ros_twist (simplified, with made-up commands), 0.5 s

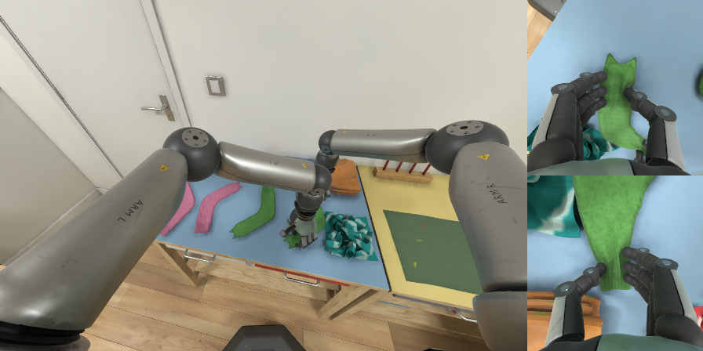R 620 -238 799, 0 1 -100, 5 100 1, 23, tips 0 -22 145, 23 19 147, 0 19 147, -23 19 147. L 451 -141 799, 0 0 -100, 85 53 0, 24, tips 0 22 145, 23 -20 147, 0 -20 146, -23 -20 146. Base. Camera 137 -4 1412, 73 -2 -69, -3 -100 0

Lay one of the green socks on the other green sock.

right_twist: {linear: {x: -0.001, y: 0.000, z: 0.002}, angular: {x: 0.00, y: 0.00, z: 0.00}}
right_gripper: {position: 0.008}
right_thumb: {thumb_x: 0.000, thumb_y: 0.012, thumb_z: 0.000}
right_index: {index_x: 0.000, index_y: -0.014, index_z: 0.000}
right_middle: {middle_x: 0.000, middle_y: -0.014, middle_z: 0.000}
right_ring: {ring_x: 0.000, ring_y: -0.014, ring_z: 0.000}
left_twist: {linear: {x: 0.000, y: 0.000, z: 0.000}, angular: {x: 0.00, y: 0.00, z: 0.00}}
left_gripper: {position: 0.008}
left_thumb: {thumb_x: 0.000, thumb_y: -0.010, thumb_z: 0.000}
left_index: {index_x: 0.000, index_y: 0.014, index_z: 0.000}
left_middle: {middle_x: 0.000, middle_y: 0.012, middle_z: 0.000}
left_ring: {ring_x: 0.000, ring_y: 0.011, ring_z: 0.000}
cmd_vel: {linear: {x: 0.000, y: 0.000}, angular: {z: 0.000}}
